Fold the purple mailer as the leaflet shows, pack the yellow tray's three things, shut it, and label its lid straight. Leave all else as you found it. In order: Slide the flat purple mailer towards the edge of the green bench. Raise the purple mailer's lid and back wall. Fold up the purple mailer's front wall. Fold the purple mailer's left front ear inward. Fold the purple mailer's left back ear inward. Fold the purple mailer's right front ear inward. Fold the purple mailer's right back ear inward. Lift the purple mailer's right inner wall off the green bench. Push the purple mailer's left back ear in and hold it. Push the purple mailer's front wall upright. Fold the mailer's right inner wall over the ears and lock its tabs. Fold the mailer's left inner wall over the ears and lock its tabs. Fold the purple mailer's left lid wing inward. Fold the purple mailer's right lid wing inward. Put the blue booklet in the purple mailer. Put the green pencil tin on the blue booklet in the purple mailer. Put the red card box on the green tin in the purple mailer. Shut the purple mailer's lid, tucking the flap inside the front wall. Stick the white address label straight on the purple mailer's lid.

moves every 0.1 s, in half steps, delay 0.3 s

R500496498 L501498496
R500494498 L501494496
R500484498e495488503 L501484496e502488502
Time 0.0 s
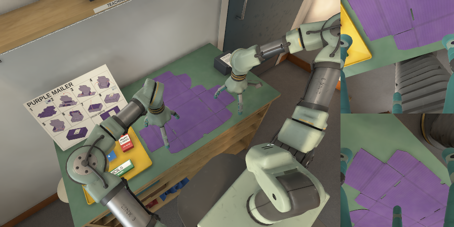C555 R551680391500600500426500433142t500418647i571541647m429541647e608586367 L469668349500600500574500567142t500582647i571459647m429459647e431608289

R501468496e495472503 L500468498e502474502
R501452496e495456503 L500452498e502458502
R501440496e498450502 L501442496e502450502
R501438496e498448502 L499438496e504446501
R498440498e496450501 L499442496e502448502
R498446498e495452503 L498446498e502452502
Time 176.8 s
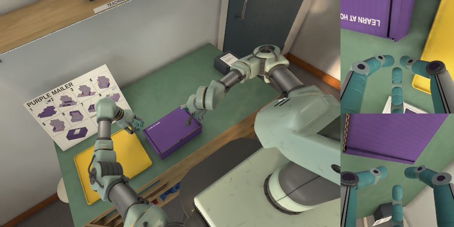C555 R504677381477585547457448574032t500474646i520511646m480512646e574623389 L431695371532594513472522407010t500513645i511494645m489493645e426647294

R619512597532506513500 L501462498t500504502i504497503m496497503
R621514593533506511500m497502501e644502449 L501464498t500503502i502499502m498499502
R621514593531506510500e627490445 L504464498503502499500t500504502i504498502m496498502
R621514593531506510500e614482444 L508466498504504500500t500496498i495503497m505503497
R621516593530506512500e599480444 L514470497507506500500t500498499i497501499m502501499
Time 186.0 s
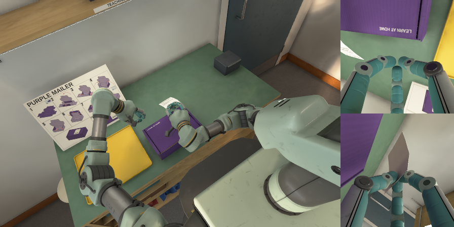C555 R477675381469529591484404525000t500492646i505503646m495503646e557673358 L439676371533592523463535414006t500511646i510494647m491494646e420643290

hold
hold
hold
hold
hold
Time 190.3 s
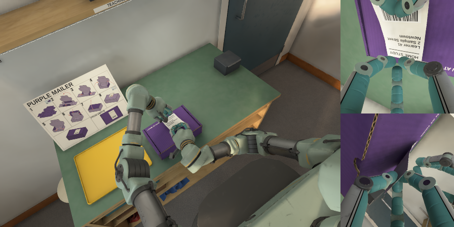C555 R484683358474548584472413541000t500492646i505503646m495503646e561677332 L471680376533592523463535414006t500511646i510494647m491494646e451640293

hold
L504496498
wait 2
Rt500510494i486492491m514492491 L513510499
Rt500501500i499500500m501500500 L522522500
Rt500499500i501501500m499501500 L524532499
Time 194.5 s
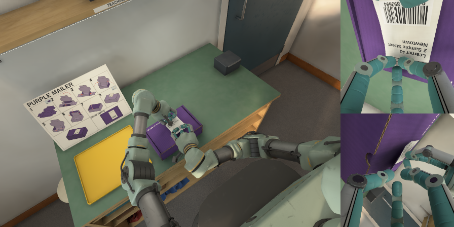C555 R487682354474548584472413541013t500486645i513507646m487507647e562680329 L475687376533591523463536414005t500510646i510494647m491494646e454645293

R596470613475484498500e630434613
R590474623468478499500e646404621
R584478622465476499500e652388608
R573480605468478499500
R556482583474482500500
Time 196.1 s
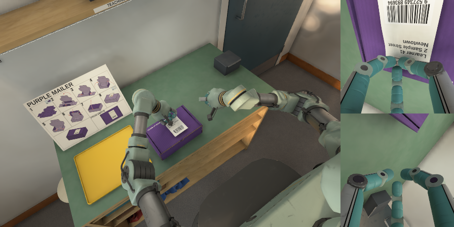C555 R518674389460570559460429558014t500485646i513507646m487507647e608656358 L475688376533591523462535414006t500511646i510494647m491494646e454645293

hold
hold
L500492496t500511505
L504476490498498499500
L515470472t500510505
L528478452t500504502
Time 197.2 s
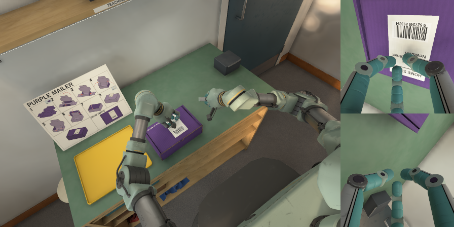C555 R518674389460570559460429558014t500485646i513507646m487507647e608656358 L479685370533592523463535414010t500517650i510494647m491494646e449647289

L499506497
hold
L499500497t500503501
L501486498
L503472495t500504502e502494504
L518468471
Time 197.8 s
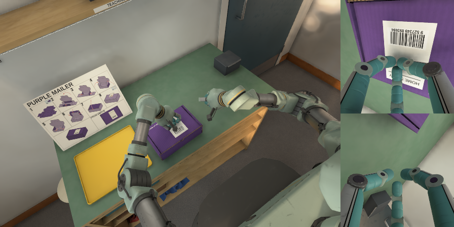C555 R518674389460570559460429558014t500485646i513507646m487507647e608656358 L479688369533591523463535414004t500508645i510494647m491494646e450649287

R500496496 L534478446t500500501
L534500446t500499499
L520514465t500499499
L507522485
L502524494500500500500
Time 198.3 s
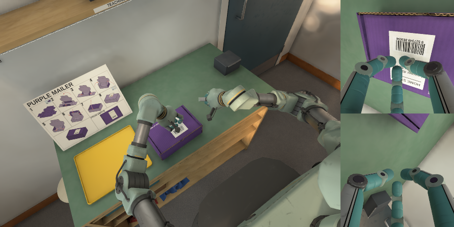C555 R518674389460570559460429558014t500485646i513507646m487507647e608656358 L483684364533592523463535414006t500512647i510494647m491494646e448650285

L501516498
hold
Lt500501501
L499498497
L499476497t500502502
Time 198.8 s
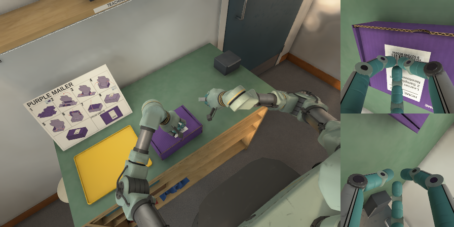C555 R518674389460570559460429558014t500485646i513507646m487507647e608656358 L485688361533591523463535414005t500510645i510494647m491494646e448654282

L496450495t500503502
L480426480504502500500
L457420459509504501500t500500499
L429440433513504501500t500499499e435490435
L410468417518506502500
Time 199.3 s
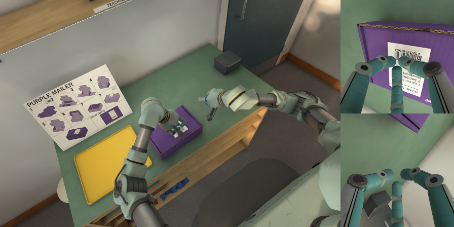C555 R518675389460571558460429558014t500485646i513507646m487507647e608656358 L484684361533592523463535414006t500511647i510494647m491494646e446652283

L400490408519506503500
L398496407519508503500
L398496407519508503500e451522379
L398496407519508503500e461520378
L398496407519506503500e468516378
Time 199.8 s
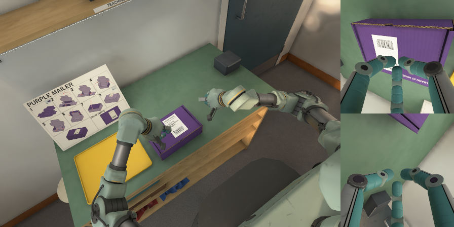C555 R518674389460570559460429558014t500485646i513507646m487507647e608656357 L467674346532589533460544420006t500511646i510494647m491494646e432650267

L400496411517506503500e475508382
L414496422515506502500e483504399
L434496439512506503500e490502425
L461496464
hold
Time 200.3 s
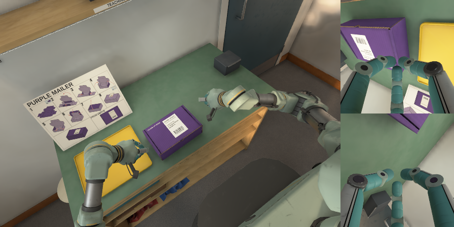C555 R518674389460570559460429558014t500485646i513507646m487507647e608656358 L444674326533584544455554430006t500511646i510494647m491494646e423654239

L498498496500500500500
hold
hold
R514486492t500495500i504502500m496502500 L502486485t500505500i504498499m496498500
R528476489t500487500i511507500m489507500 L502476471t500513500i511494499m489494500
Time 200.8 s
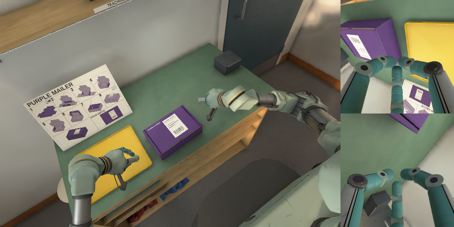C555 R518674389460570559460429558014t500485646i513507646m487507647e608656358 L437674320533582547452557433006t500511646i510494647m491494646e421654228

R546460484t500480500i518510500m482510500 L501460453t500520500i518490500m482490500
R555454480t500476500i522513500m478513500 L500454443t500524500i522487500m478487500
R552454481t500474500i524514500m476514500 L502454444t500526500i524486500m476486500
R543462485t500474500i524514500m476514500 L501462453t500527500i524486500m475486500
R527476491t500474500i525514500m476514500 L501476472t500527500i524486500m475486500
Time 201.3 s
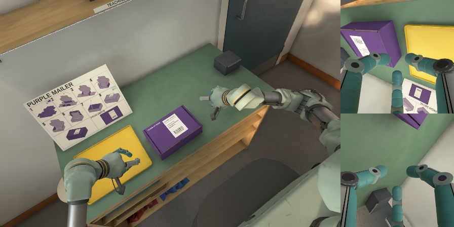C555 R523670387460570559460429558044t500469647i525515647m474515647e611654358 L437670315533582547453557433035t500527646i522487646m479487646e420651224

Rt500474500i524514500m476514500 Lt500523500i524486500m475486500
Rt500478499i520511499m481511499 Lt500524500i524486499m477487499
Rt500488499m488507499 Lt500515500i516491499
Rt500495499 Lt500509500
Rt500499500i501501500 Lt500505499i502499500
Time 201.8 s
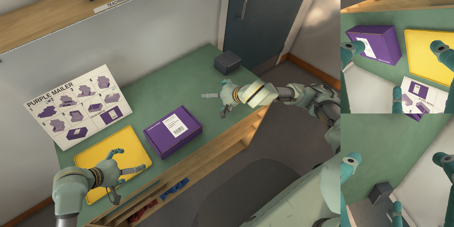C555 R530664385460570559460429558130t500427647i563536648m437536648e618649359 L437664308533582547453557433120t500568647i559466647m441466647e417645216

Lt500502499
Lt500501500
R504496498
hold
hold
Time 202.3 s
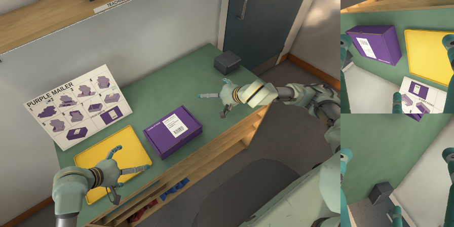C555 R530664385460570559460429558142t500418646i571541646m429541647e618649359 L437664308533582547453557433142t500582646i571459646m430460646e417645216

hold
hold
hold
hold
hold
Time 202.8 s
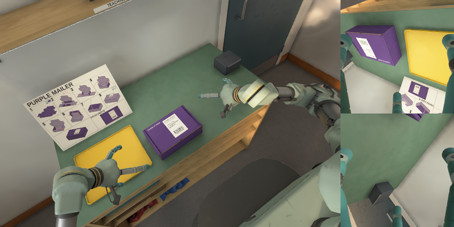C555 R530664385460570559460429558142t500418646i571541647m429541647e618648359 L437664308533582547453557433142t500582647i571459646m430460646e417645216

hold
hold
hold
hold
hold
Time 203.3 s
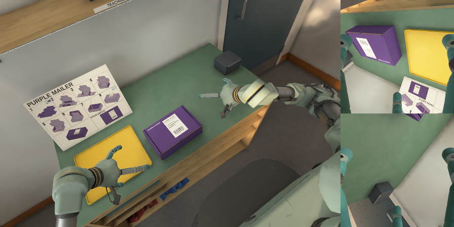C555 R530664385460570559460429558142t500418646i571541647m429541647e618648359 L437664308533582547453557433142t500582647i571459646m430460646e417645216

done
